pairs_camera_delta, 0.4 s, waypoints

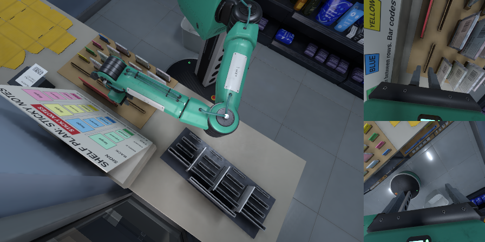R -377 -811 724, -7 32 94, -51 -83 24, 110. L -229 -90 734, -7 32 95, 44 -84 31, 20. Base. Camera 795, 8 -32 -94

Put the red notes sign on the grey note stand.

R: position x=+0 y=+0 z=+1 | L: position x=-145 y=-65 z=+10 rotation rx=-0.4 ry=+1.6 rz=+6.5 | base forward=+0 left=+0 turn_left=+0.0
